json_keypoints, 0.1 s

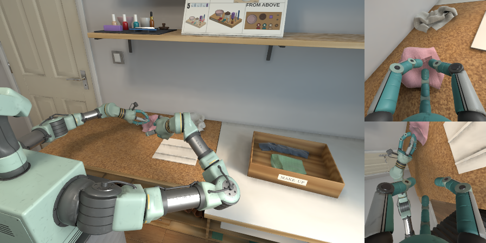R 525 -156 175, 47 70 -54, -67 -11 -73, 46, tips 0 -31 147, 27 16 147, -27 16 147. L 792 18 72, 60 -65 -47, -66 -73 17, 15, tips 0 16 146, 13 -7 146, -13 -8 146. Base. Camera -226 -499 666, 85 23 -47, 27 -96 1
{"right": {"points": [468.4, -240.3, 238.8, 547.4, -152.8, 198.9, 503.0, -159.9, 150.3], "thumb": [0.0, -31.3, 146.8], "index": [26.7, 15.5, 146.5], "middle": [-26.9, 15.6, 146.5]}, "left": {"points": [719.9, 96.0, 128.1, 780.5, 5.3, 75.2, 803.6, 31.1, 69.1], "thumb": [0.0, 16.4, 146.5], "index": [13.4, -7.4, 146.2], "middle": [-12.8, -7.6, 146.3]}, "base": [0.0, 0.0, 0.000]}

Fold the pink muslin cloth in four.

{"right": {"points": [468.4, -240.2, 238.9, 547.4, -152.7, 198.9, 502.9, -159.8, 150.3], "thumb": [0.0, -31.4, 146.8], "index": [26.8, 15.6, 146.5], "middle": [-26.8, 15.9, 146.5]}, "left": {"points": [720.1, 93.7, 132.8, 774.8, -3.8, 81.5, 809.8, 35.4, 72.3], "thumb": [0.0, 26.5, 146.5], "index": [22.5, -13.2, 146.3], "middle": [-22.5, -12.9, 146.3]}, "base": [-0.1, 0.2, 0.000]}
